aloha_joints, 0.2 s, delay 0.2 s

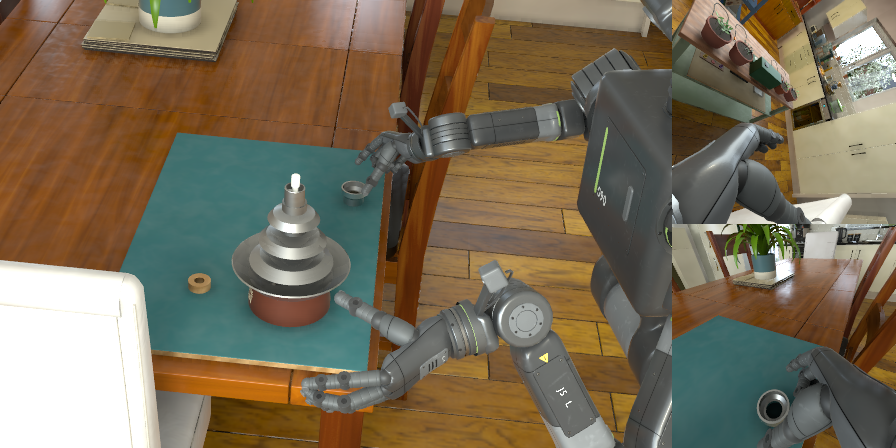R joints -37 48 22 120 3 -66 125, 329 -551 843, 61 -1 -79, -2 -100 0, 65, tips 15 -8 124, 15 101 125, 6 44 74, -10 40 66, -21 39 59. L joints 21 26 -1 133 6 -77 132, 519 289 1131, 90 -43 -1, -39 -83 40, 96, tips 15 12 123, 21 -106 124, 4 -106 125, -13 -107 122, -28 -104 102. Torso joints 313. Base. Camera 692 1267 1958, -14 -82 -55, -99 13 6
[0.369, 0.459, -0.010, 2.313, 0.103, -1.349, 2.308, 1.00, 0.015, 0.012, 0.123, 0.021, -0.106, 0.124, 0.004, -0.106, 0.125, -0.013, -0.107, 0.122, -0.028, -0.104, 0.102, -0.640, 0.842, 0.387, 2.090, 0.052, -1.152, 2.183, 0.68, 0.015, -0.008, 0.124, 0.015, 0.101, 0.125, 0.006, 0.044, 0.074, -0.010, 0.040, 0.066, -0.021, 0.039, 0.059, 0.313, 0.000, 0.000, 0.000]

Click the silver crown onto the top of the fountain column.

[0.367, 0.459, -0.010, 2.312, 0.102, -1.346, 2.308, 1.00, 0.015, 0.012, 0.123, 0.021, -0.106, 0.124, 0.004, -0.106, 0.125, -0.013, -0.107, 0.122, -0.028, -0.104, 0.102, -0.584, 0.838, 0.310, 2.028, 0.010, -1.124, 2.208, 0.45, 0.015, 0.006, 0.125, 0.015, 0.082, 0.125, 0.006, 0.044, 0.074, -0.010, 0.040, 0.066, -0.021, 0.039, 0.059, 0.313, 0.000, 0.000, 0.000]
